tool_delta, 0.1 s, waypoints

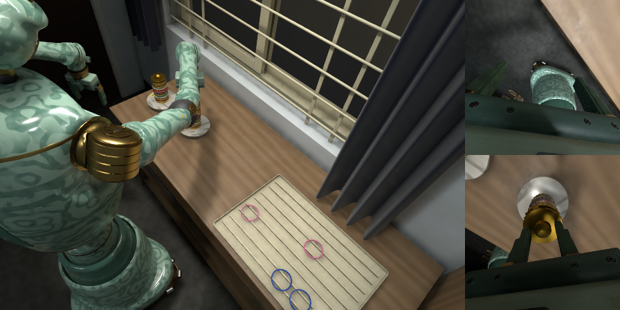R -134 803 937, 0 100 0, 100 0 9, 40. L -549 814 925, 0 100 1, 97 0 -26, 110. Base. Camera 980, 4 78 62, 100 -5 0

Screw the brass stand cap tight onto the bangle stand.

R500501505500501500500 L500500500 B499499500
